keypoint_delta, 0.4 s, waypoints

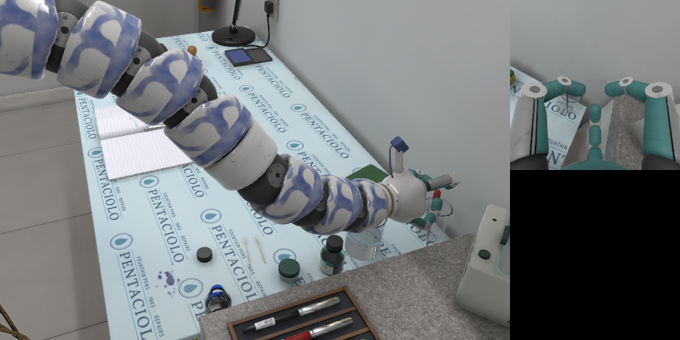R 341 556 657, 83 26 49, 50 6 -87, 30, tips 0 -23 133, 20 12 133, -20 12 133. Camera 723, 0 62 79, 100 0 0

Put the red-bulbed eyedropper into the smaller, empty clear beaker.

R495497493498502502502502494t500500500i500500500m500500500
